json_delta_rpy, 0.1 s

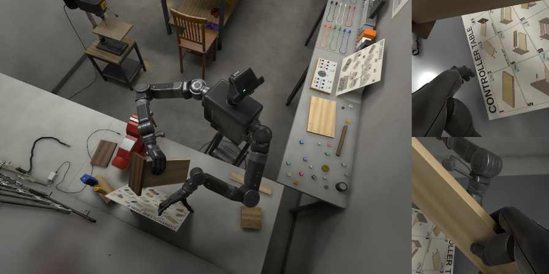R 510 -68 354, 75 39 -54, -19 90 38, 8, tips 19 39 124, 23 64 125, 5 61 124, -12 57 121, -27 59 109. L 589 134 280, 64 55 -53, -67 74 -4, 96, tips 15 30 112, 21 -124 112, 4 -124 113, -13 -125 109, -29 -121 89. Base. Camera 545 297 1380, -30 -27 -91, -65 76 -1

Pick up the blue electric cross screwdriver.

{"right": {"position": {"x": 1.5, "y": -11.7, "z": 6.4}, "rotation": {"roll": -2.1, "pitch": -3.5, "yaw": -1.0}, "grip": 0.00}}
